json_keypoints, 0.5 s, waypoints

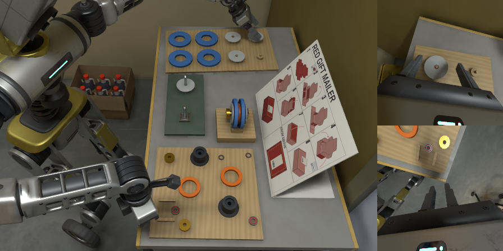R 478 -202 142, 0 0 -100, 82 -57 0, 23. L 470 739 62, 63 29 -72, 42 -91 0, 84. Base. Camera 708 -418 909, -26 54 -80, 90 44 0
{"right": {"points": [478.7, -201.9, 261.7, 460.7, -190.0, 141.7, 496.3, -214.7, 141.7]}, "left": {"points": [393.8, 704.6, 148.3, 491.4, 692.0, 62.2, 448.0, 786.4, 62.0]}, "base": [0.0, 0.0, 0.000]}

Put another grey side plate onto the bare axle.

{"right": {"points": [478.4, -201.8, 261.9, 460.4, -189.9, 141.9, 495.9, -214.6, 141.9]}, "left": {"points": [393.8, 708.8, 114.9, 491.5, 696.8, 28.7, 447.6, 791.0, 28.5]}}
